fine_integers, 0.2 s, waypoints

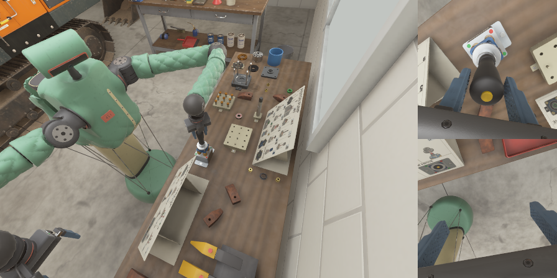R 507 -580 359, 0 0 -100, 0 -100 0, 110. L 648 54 234, 0 1 -100, 68 74 0, 45. Base. Camera 968 -386 984, -30 48 -83, 90 42 -8
50662,-57978,35904,-31384,11,47,11000,64768,5356,23407,-11375,-29223,-63,4517,0,0,0

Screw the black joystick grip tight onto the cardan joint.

50656,-57978,35900,-31395,7,30,11000,64768,5356,23407,2341,-31297,-63,4517,-8,6,8
